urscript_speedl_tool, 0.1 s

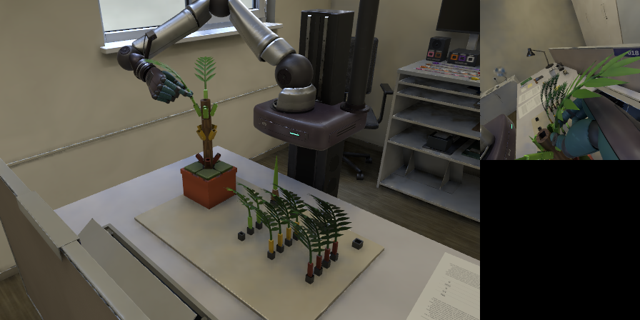R -154 314 1063, 89 46 -1, 1 -3 -100, 0, tips 15 37 124, 16 59 125, 7 45 62, -10 42 56, -22 42 51. Base. Camera 673, 0 45 89, 100 1 0

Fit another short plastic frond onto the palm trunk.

speedl(in_tool([-0.016, 0.002, 0.021, 0.00, 0.00, 0.00]), a=5)
rq_move(255)
set_thumb([0.000, 0.000, 0.000])
set_index([0.000, 0.000, 0.000])
set_middle([0.000, 0.000, 0.000])
set_ring([0.000, 0.000, 0.000])
set_little([0.000, 0.000, 0.000])
set_base([0.000, 0.000, 0.00])
